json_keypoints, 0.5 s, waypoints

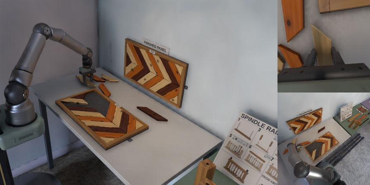R 585 184 19, 0 0 -100, -100 6 0, 43. Base. Camera -310 -1264 888, 61 62 -49, 74 -67 6
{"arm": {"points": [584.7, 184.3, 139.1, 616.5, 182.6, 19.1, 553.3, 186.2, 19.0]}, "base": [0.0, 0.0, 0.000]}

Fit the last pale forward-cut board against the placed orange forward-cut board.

{"arm": {"points": [574.0, 141.7, 174.9, 599.9, 149.6, 55.0, 549.0, 134.0, 54.8]}, "base": [0.0, 0.1, 0.000]}
